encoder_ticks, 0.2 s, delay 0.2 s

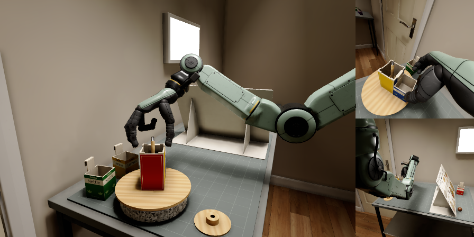R joints -27 43 78 33 -91 -14, 622 444 148, -25 21 -94, 54 84 5, 76, tips 19 8 149, 31 103 150, 8 103 150, -14 48 80. Torso joints 581. Base. Camera 123 780 375, 73 -64 -26, -66 -75 0
1739,2541,2939,2424,1008,1886,76,19,8,149,31,103,150,8,103,150,-14,48,80,581,0,0,2048

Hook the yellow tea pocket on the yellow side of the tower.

1727,2571,2906,2402,1024,1699,76,19,8,149,31,104,150,8,103,150,-14,48,80,581,0,0,2048
